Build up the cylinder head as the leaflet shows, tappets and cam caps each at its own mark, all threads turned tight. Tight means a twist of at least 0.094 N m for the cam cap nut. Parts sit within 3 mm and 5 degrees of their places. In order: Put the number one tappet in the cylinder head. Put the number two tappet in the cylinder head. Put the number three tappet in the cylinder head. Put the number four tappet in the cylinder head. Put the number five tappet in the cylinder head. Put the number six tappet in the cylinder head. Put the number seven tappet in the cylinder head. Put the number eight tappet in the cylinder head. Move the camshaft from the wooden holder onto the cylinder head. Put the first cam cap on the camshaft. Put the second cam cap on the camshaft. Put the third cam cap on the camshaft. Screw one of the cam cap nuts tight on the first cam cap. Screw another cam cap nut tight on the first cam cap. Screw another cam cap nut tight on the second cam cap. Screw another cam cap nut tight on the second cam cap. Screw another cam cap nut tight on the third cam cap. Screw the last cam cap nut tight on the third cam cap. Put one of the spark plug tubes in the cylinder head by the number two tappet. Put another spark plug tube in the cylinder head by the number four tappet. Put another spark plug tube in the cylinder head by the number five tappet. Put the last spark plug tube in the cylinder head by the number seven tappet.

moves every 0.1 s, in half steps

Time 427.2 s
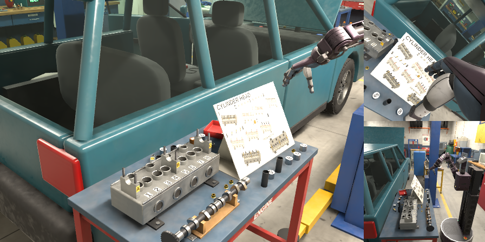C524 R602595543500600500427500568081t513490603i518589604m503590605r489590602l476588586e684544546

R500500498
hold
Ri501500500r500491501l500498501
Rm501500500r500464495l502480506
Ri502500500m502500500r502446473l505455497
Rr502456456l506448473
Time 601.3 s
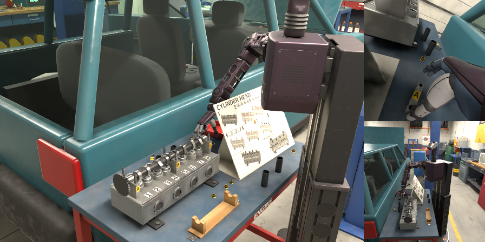C524 R532673596514595472411500455080t512493604i520586605m506586605r492534556l482532550e583579636

R500538500e496536492
R500550498
R502548500
R500530498
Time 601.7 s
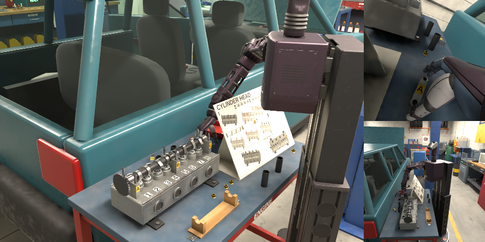C524 R532681596515595472411501455080t512493604i520586605m506586605r492534556l482532550e582587634

R500512498
hold
Rm499500500
hold
Rt500506500i500494500m499495500
hold
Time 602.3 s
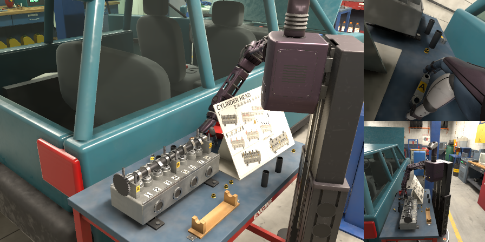C524 R532683596514595472411500455078t512494604i520584605m505585605r492534556l482532550e582588634

Rt500505500i500494500m500494500
Rt500505500i500494500m500494500
Rt500506500i500494500m500494500
Rt500506500i500494500m500494500
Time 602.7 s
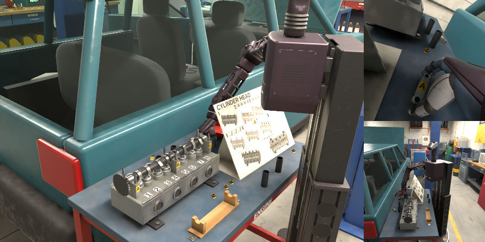C524 R532683596514595472411500455064t512501604i520576605m506579605r492534556l482532550e582588634

Rt500501500i500499500m500494500
hold
Rt501506501i499497501m500499501
Rt501508501i499496501r500500498l500501498
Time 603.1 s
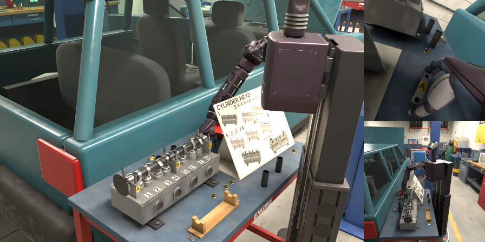C524 R532683596514595472411500455063t512501604i520576605m506577605r492534556l482532550e582588634

R500484498
R498454498i500496500m500499500r500500497e516466510
R492418496t500506500m500497500l500500498e522446514
R484392490r500500498
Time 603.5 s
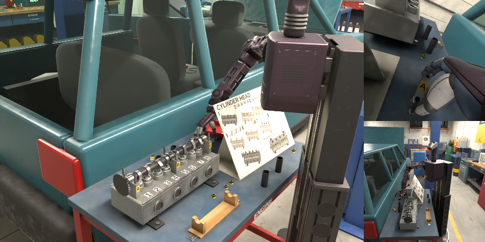C524 R531673596514595473411500454062t513502605i520575605m505578605r492534553l482533547e584583635

R472386482500506500500
R464400477500518498500
R460416473500530498500
R456430471500538498500
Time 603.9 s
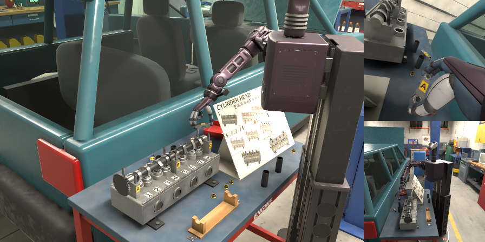C524 R525654593512595472406501466061t513503604i521575605m505578605r492534552l482533546e588573637

R452442469498540500500
R450452469498540500500
R445452467500542500500
R429444459500552500500
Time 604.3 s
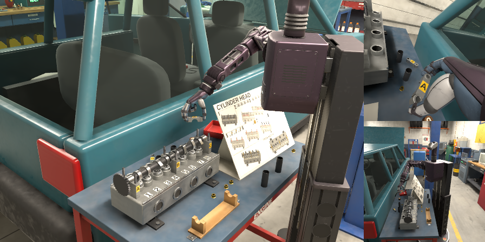C524 R515645587504595470400502492061t513503604i521575605m505578605r492534552l482533546e586572637

R413438451500562502500
R405434444500566502500
R403432444500566502500
R403432444500566500500
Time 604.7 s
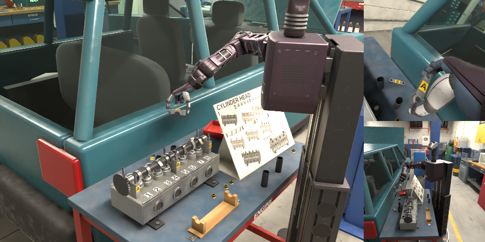C524 R497632577490595471406501533061t513503604i521574605m505578605r492534552l482533546e569577634

R409436447500564500500e361510450
R425448453500554500500t499505500i499498500r499501499e373480446
R445458463502542502500e397442454
R472478482e442444473
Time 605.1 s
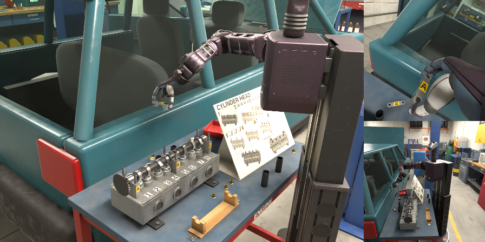C524 R483624569482595475420501560061t512503604i521574605m505578605r491534551l482533546e545575624

hold
hold
hold
R500498498
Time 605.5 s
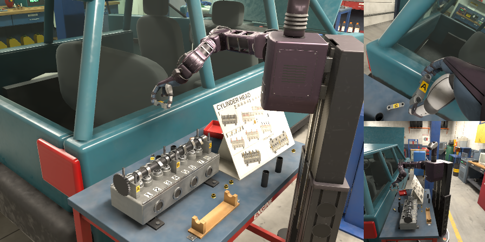C524 R482622569480595476422500563061t512503604i520574605m505578605r491535551l482533546e542571623

hold
R500498496500502500500 B500502500
R502500498 B499509500
B497521499
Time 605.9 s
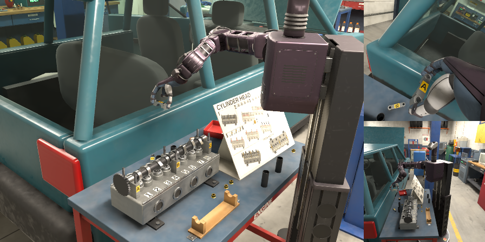C524 R482623568480595476423500564061t512503604i520574605m505578605r491535551l482533546e542571622

B496535499
B495548499
B494557499
B492563498
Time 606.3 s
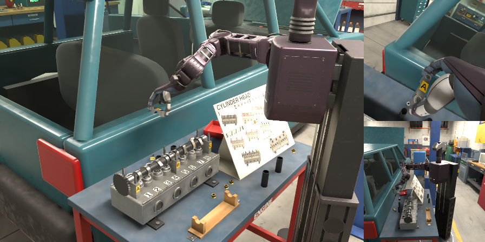C524 R481622546480595476423500564061t512503604i520574605m505578605r491535551l482533546e541571604

B492566498
B492565498
B493561498
B494554498
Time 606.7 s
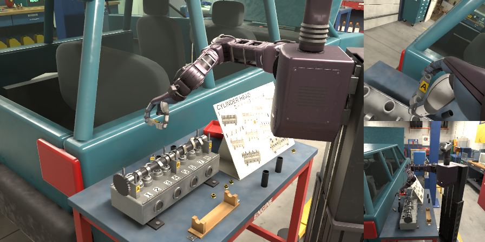C524 R480622521480595476424500564061t512503604i520574605m505578605r491535551l482533546e541571578

B495544499
B496532500
B498518500
hold
